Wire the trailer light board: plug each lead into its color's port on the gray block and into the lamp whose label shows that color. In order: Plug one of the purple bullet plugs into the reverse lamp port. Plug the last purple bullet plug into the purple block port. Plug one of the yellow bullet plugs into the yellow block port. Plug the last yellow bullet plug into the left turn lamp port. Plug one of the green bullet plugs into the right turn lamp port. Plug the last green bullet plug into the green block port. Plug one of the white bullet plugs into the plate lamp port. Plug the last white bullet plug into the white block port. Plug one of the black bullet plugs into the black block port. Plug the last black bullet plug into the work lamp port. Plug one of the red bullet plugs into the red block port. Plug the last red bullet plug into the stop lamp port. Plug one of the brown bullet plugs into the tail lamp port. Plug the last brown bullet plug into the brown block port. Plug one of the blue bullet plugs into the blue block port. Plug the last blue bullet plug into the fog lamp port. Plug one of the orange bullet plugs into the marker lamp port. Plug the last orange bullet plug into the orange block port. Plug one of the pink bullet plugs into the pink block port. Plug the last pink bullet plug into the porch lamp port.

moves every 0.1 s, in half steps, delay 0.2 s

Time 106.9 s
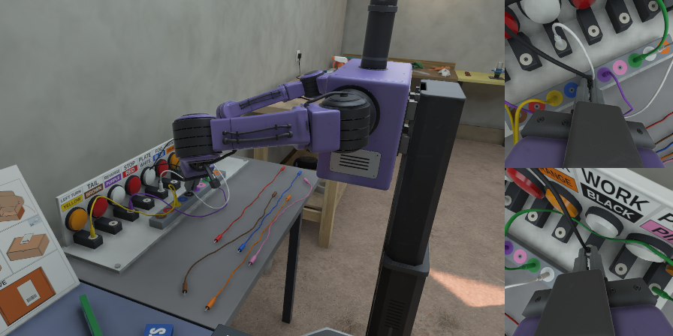C523 R453642596448584484470500595010e560568614 L454642536471584545584500554008e475563434

R500506500
hold
hold
R500522500500500496500 L500524500497500497500
R500540500502500493500 L498540501494500496500
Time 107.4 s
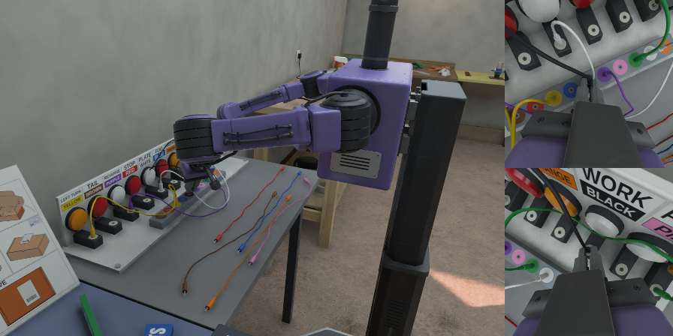C523 R453643596448584484470500595010e560568614 L454642536470584545584500554008e475563434

R500548500 L500550500
R500548500502500493500 L500552500494500496500e505528518
R500546500500500489500 L500554500491500493500
R498546501501498487500 L498550501
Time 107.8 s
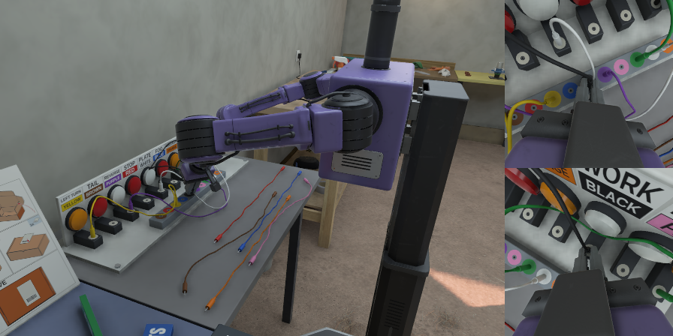C523 R453645596447584485471499596010e558569612 L454644536469584545584501554008e475565436

R497546499502498484500 L498546501487502488500
R497546499504498481500 L499546503485502489500
R497546499502498484500 L499546503487502490500
R498542501500498489500 L498542501493500492500
